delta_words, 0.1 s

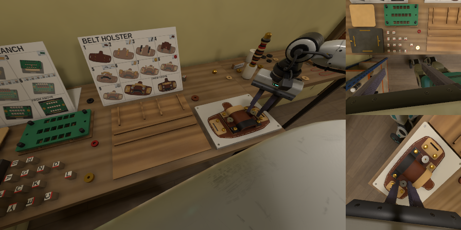R 343 414 347, 0 100 0, -77 0 63, 28. L -378 159 0, 0 100 0, 90 0 43, 128. Base. Head -25 52. Camera 473, 0 79 62, 100 0 0

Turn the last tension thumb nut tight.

R down 1 ccw 28 L right 0 B500500500 E501500
